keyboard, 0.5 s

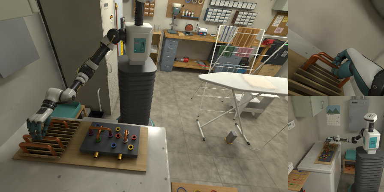R -458 590 394, -4 83 -56, -5 -56 -83, 10, tips 15 35 124, 23 59 125, 6 59 125, -10 40 64, -21 40 57. Base. Camera 695, 5 61 79, 100 -8 0

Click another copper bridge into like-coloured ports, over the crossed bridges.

> r55 x10 ring 0 0 -4 little 0 0 -2
